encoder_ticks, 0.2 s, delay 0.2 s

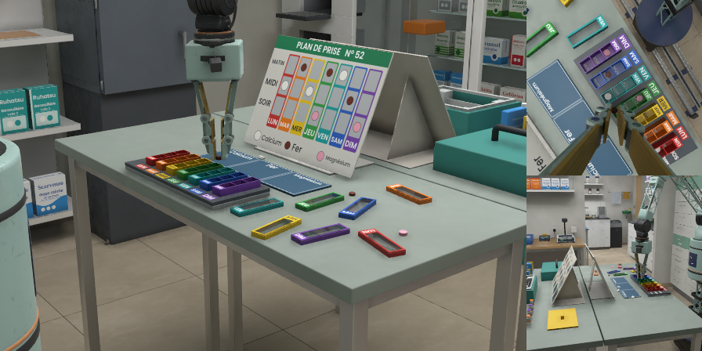R joints -24 48 108 -2 24 157, 712 294 77, 0 -2 -100, -75 66 -1, 13. Torso joints 262. Base. Camera -243 -1112 546, 58 76 -30, 79 -61 -1
1778,2597,3279,2024,2317,3834,13,262,0,0,2048

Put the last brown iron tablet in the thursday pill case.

1767,2613,3275,2042,2301,3816,13,262,0,0,2048
